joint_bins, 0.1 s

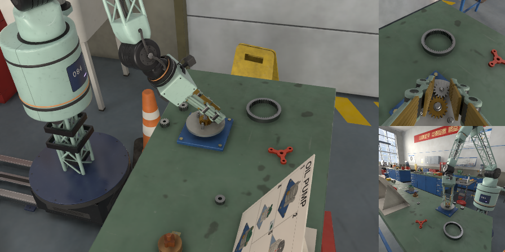R joints 32 43 120 -91 -35 -151, 760 -225 78, 50 36 -79, 59 -81 0, 32. Torso joints 155. Camera 1037 -1242 952, -25 71 -66, 95 29 -5

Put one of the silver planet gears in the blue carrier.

128 128 128 128 128 128 29 128
